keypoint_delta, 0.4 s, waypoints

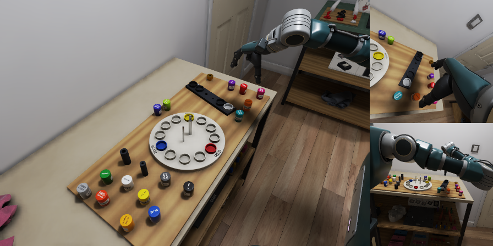R 211 416 674, -4 100 7, -57 -8 82, 96, tips 15 -12 123, 23 106 124, 6 106 125, -10 40 66, -21 39 60. Base. Camera 609, -1 71 71, 100 1 0

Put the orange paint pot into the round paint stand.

R526541508499492476520510491t500500500i500500500m500500500r500500500l500500500 B500500500
